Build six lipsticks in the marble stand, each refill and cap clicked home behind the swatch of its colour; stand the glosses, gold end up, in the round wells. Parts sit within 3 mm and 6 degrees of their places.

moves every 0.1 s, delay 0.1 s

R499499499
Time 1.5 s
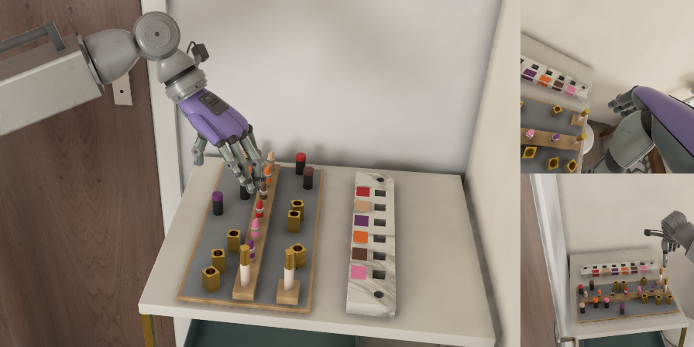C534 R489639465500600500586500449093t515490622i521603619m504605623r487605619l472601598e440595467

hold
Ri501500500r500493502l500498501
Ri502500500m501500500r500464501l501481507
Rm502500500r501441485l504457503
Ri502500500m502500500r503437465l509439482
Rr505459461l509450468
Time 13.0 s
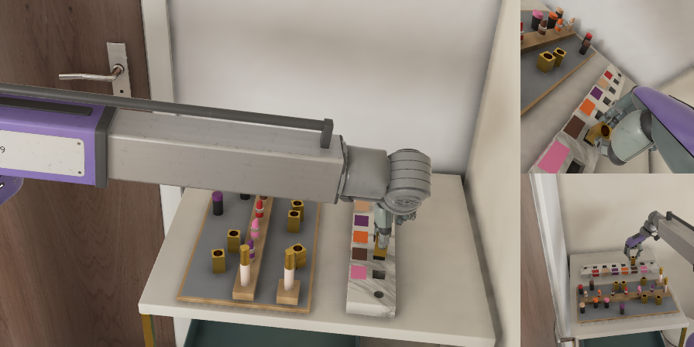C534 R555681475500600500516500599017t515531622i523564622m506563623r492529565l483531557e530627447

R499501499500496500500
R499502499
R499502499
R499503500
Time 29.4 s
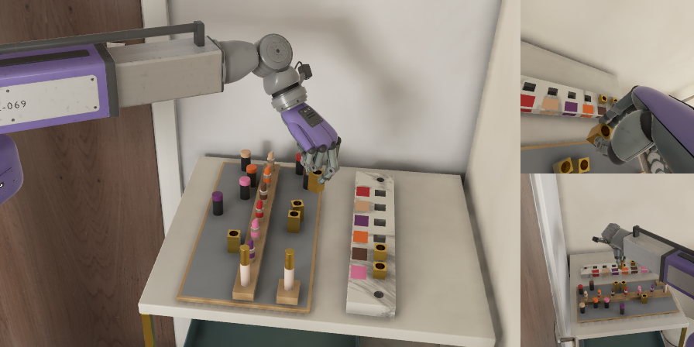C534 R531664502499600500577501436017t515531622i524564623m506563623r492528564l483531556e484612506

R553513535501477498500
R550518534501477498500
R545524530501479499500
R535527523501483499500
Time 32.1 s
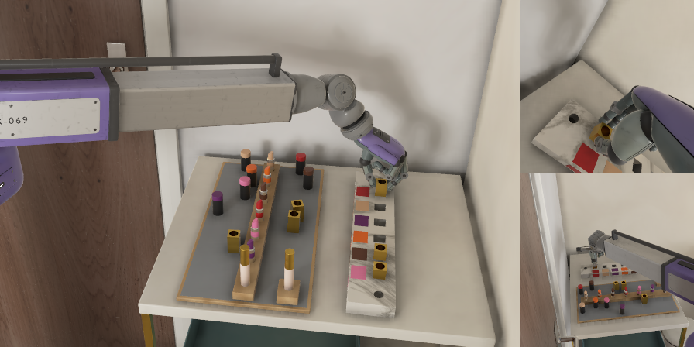C534 R563686524500600500599500486017t515531622i524564623m506563623r492528564l483531556e512631515

R499504500
R499503500
hold
hold
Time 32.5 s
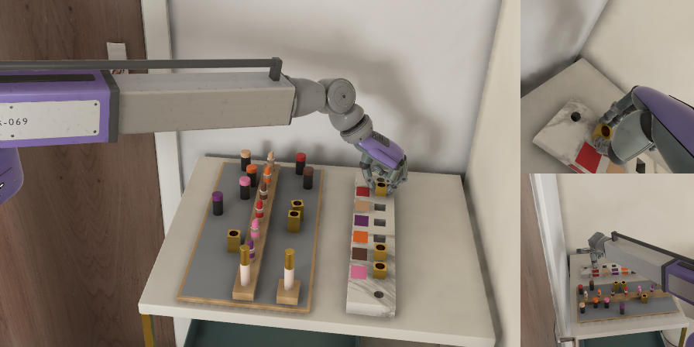C534 R563687524500600500599500486017t515531622i524563623m506563623r492528564l483531556e512633515

R499499499t501508497i499496499m500496498r500500499
Rt500499500i500499500m500499500r500500501
R499498499i500501500m500501500r499500500
Rr500500499
R499498500t500500499i500501500m500501500r500500499
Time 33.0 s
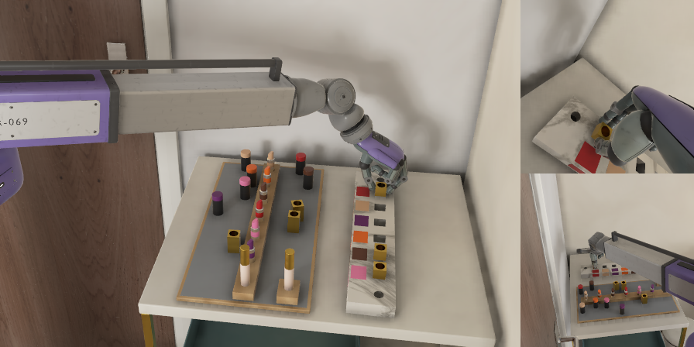C534 R563687524500600500599500486020t514529622i524564623m506564623r492528565l483531556e512633515

R499496500t500499500i500501500m500501500r501500500
R498488499t500495500i500506500m500505500r500500501l500500502
R495480497500499500500t500493500i500507500m500507500r500500503l500500506
R482477493501496500500t500495500i500505500m500505500r499502507l499500510
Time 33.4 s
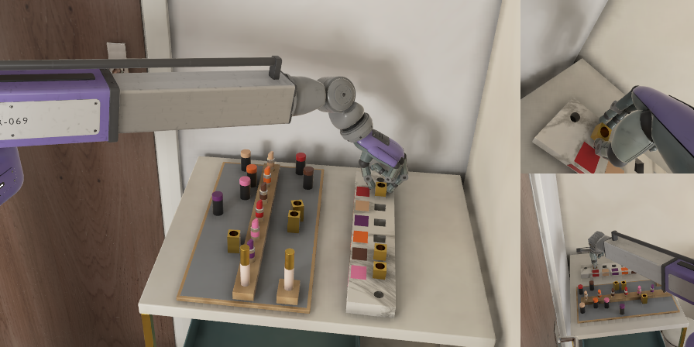C534 R563686524500600500599500486022t514529622i524566623m506565623r492528565l483531556e512631515

R469479488501493500500t501498500r499501507l500499508
R457487484500492500500l500501507
R451494482500491500500r500501503l500502504
R449498481500490500500t500501500r500501503l500502504
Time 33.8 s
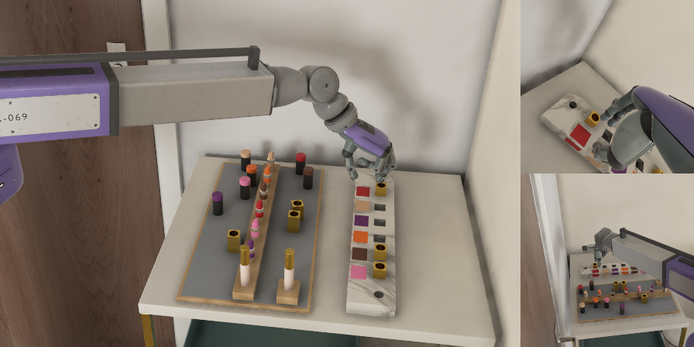C534 R552678520500600500600500494033t515523622i524571623m506571623r492529573l482531565e501625508

R450500480500490500500r500501503
R451502481500490501500r500501503
R455504482500491501500
R464506486500493501500l500500501
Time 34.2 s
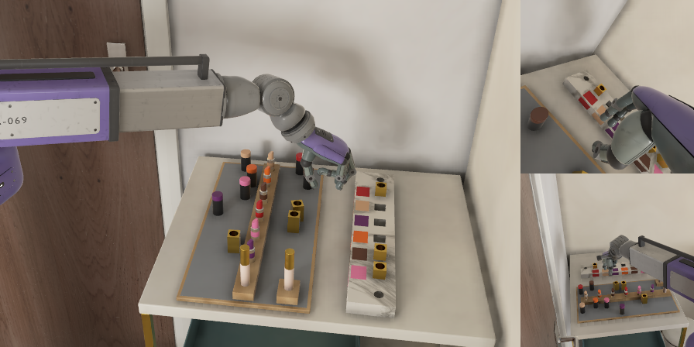C534 R531678513501600500600499508032t515524622i524571623m506571623r492531577l482532569e480625497

R474507490500494500500l500500501
R485504494l500500502
R494501497
R499499499500500501500
